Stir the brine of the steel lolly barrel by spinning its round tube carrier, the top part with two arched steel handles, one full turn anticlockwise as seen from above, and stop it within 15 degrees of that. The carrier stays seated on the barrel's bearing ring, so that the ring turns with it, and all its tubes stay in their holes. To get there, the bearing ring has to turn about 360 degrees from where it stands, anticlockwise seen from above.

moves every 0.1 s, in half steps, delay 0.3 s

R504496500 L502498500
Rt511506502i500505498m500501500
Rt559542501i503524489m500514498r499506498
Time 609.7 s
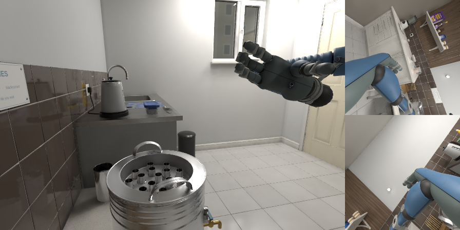C513 R569490369452483414419470551153t526483696i537667699m507668700r478668694e620499513 L710545278409493541541471586154t526517696i537333699m507332700r478331694e824450261

Rt592589479i506545473m500536493r498519493
Rt579627447i509553462m501554481r494546477
Rt515634426i507535471m501556468r494546474
R504496502t471595443m501530479r494536473
Rt470544474i501508492m500515486r497514487
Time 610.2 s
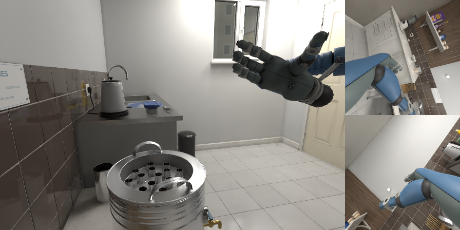C513 R569490369452482414419470551111t623569676i543707676m507706692r475693685e619499512 L710545278409493541541471586154t526517696i537333699m507332700r478331694e824450261

Rt486511495i498503496m500503497
Rt496486512i489468524m499462524r501482515 L504496500
Rt488464520i485411543m499387528r504416533
Rt471443516i489376529m502345475r509356495
Rt452432498i497399507m504383428r510368432
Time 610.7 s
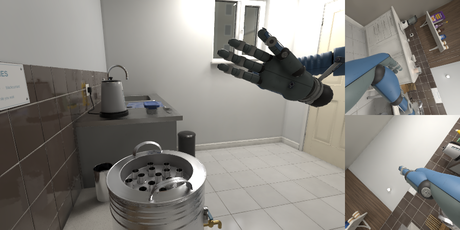C513 R569490369452483414419470551043t598660623i544720665m508738669r470726661e620499513 L710545278409493541541471586154t526517696i537333699m507332700r478331694e824450261

Rt456445488m504450434r508431419
Rt473471490i501482496r503486452
Rt489492492i501493498m500498490
Rt499497498i500501500m500497496r500497497
Rt505497500i501506502m499498493r499499493
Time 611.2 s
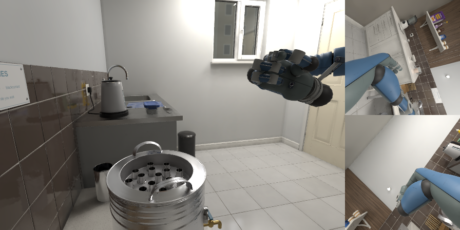C513 R569490369452483414419470550000t546575636i531584700m510571627r481565614e620500513 L710545278409493541541471586154t526517696i537333699m507332700r478331694e824450261

Rt505498500i501506502m499498493
Rt506499500i502506501m499499493r500500493
Rt506499500i502506501m500499493r500499495
Rt506499500i502506502m500499493r500498495
Rt506499499i502506502m500499493r500498496
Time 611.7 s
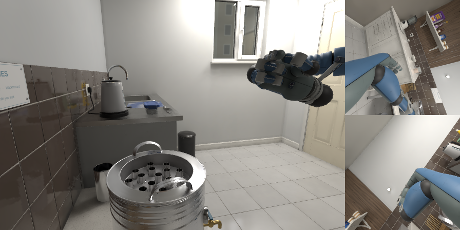C513 R569490369452483414419470551000t546570631i532587702m509568615r481563602e620500513 L710545278409493541541471586154t526517696i537333699m507332700r478331694e824450261

Rt506500499i502506502m500498494r501498496
Rt506500499i502506501m500498495
Rt506500499i501506501
Rt506500499i500506501
Rt506500498i500506501
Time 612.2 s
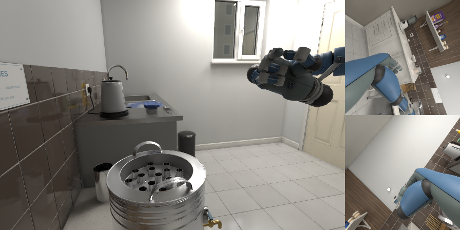C513 R569490369452483414419470551000t555569630i536593703m509566605r482561595e620500513 L710545278409493541541471586154t526517696i537333699m507332700r478331694e824450261

Rt505500498i500506501
Rt505500498i500506501
Rt505500498
Rt505501498i500506501
Rt505501498i500506501
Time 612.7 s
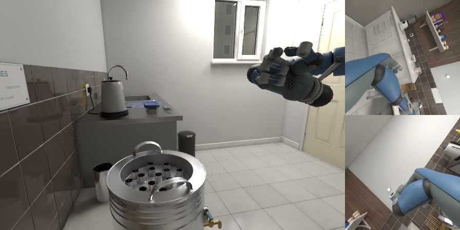C513 R569490369452483414419470551000t565570628i536593703m509565603r482560594e620500513 L710545278409493541541471586154t526517696i537333699m507332700r478331694e824450261

Rt505501498i500506501
R504492502t505501498i500506501
R506492503t505501498i500506501
Rt505501497i500506501
Rt505501497i501506501
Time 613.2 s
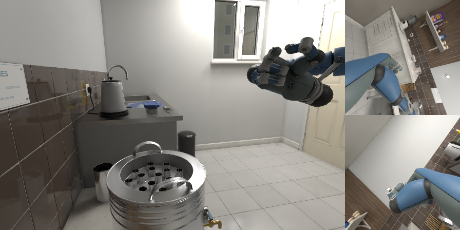C513 R569490369452483414419470551000t573571625i536598704m509565603r482560594e620500513 L710545278409493541541471586154t526517696i537333699m507332700r478331694e824450261

Rt505501497i501506501
Rt505501497i500506501
Rt505501497i500506500
Rt504501497i500506500
R491496511506500501500t504501496
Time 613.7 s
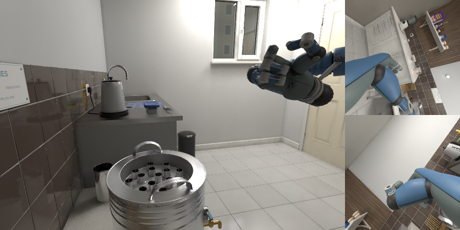C513 R569490369452483414419470551000t581572620i537607705m509565603r482560594e620500513 L710545278409493541541471586154t526517696i537333699m507332700r478331694e824450261

R473496527514502498500t504501496i500506501
R450496549526504497500t504501496i500506501
R434498569537504494500t504502496i500506500
R425502582543504495500t504502496i500506500
R422506590547504493500t504502496
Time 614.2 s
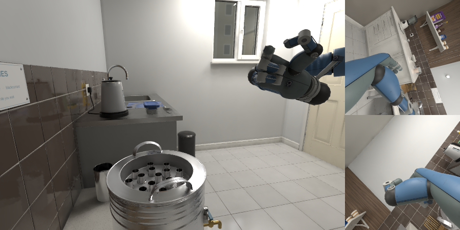C513 R566490371452487414419468550000t588574614i536610706m509565603r482560594e622502516 L710545278409493541541471586154t526517696i537333699m507332700r478331694e824450261

R422512590547504495500t504502496i500506501
R422518588547506495500t504502496i501506500
R422526584547506495500t503502496i501506500
R423532580547508493500t503502496i500506500
R426540574547508493500t503502496i500506500
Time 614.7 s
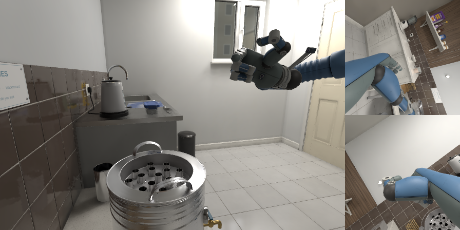C513 R550494385450515415418458540000t595577608i536614706m509565603r482560594e640511532 L710545278409493541541471586154t526517696i537333699m507332700r478331694e824450261

R428546571547508493500t503502495i500506500
R432554567547508493500t503502495i500506500
R435560563547508493500t502502495i500506499
R437568560549506493500t502502495i500506499
R440572556549506493500i500506499
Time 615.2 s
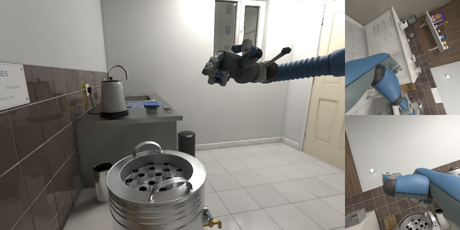C513 R535504401449544426417451528000t600580600i537623706m509565603r482560594e647501539 L710545278409493541541471586154t526517696i537333699m507332700r478331694e824450261

R442576552549506493500t501501498i501506499
R444580548549506493500
R449586547549508493500i500500499
R451588543549508493500i500497499
R453592541549508493500i500496499
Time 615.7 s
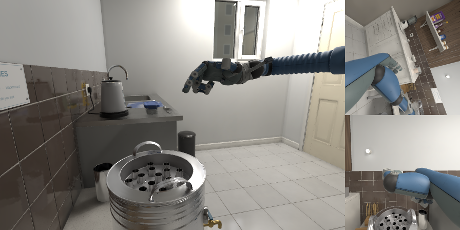C513 R522520413450568446415448513000t603583595i537633704m509565603r482560594e644489538 L710545278409493541541471586154t526517696i537333699m507332700r478331694e824450261

R456594537549506493500i500495499
R458598534549506493500i500495499
R461600530549506493500i500494499
R465592526543504495500i500495499
R474578521537504496500i500495499
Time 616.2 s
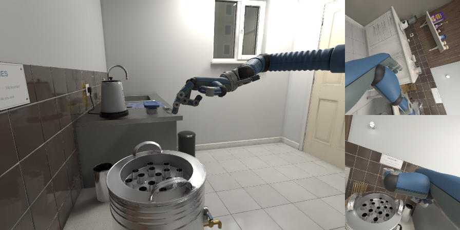C513 R511540422453584473413451499000t603583594i537627703m509565603r482560594e636483532 L710545278409493541541471586154t526517696i537333699m507332700r478331694e824450261

R484552516526504497500i500496499
R493526507i500496499
R500508504i500496499
Ri500497499
hold
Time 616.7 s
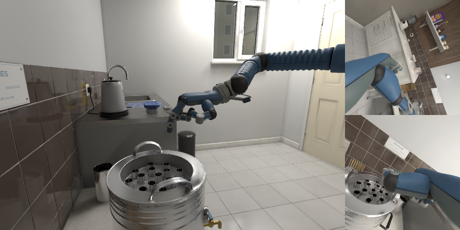C513 R505557428455589497411455490000t603583594i537619701m509565603r482560594e627483524 L710545278409493541541471586154t526517696i537333699m507332700r478331694e824450261

hold
R502496500
hold
hold
R502494500
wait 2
R500514500
R498536502
R494560503500500502500
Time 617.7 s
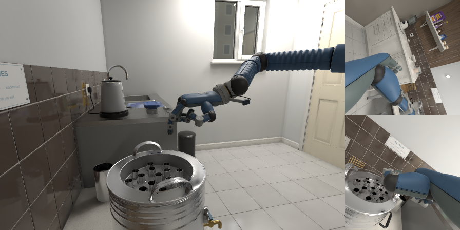C513 R505558428456590498411456489000t603583594i537616700m509565603r482560594e626483522 L710545278409493541541471586154t526517696i537333699m507332700r478331694e824450261

R487572505
R481570504
R475560507500500504500
R471540507500500504500
R465522508500502504500
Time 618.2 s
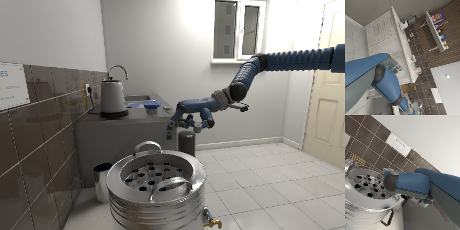C513 R503566429455589498411455489000t603583594i537616700m509565603r482560594e624484520 L710545278409493541541471586154t526517696i537333699m507332700r478331694e824450261

R457506509499502506500
R451500509
R435496505499502506500
R421496502499502508500i499502500
R405496488499500508500i499503500
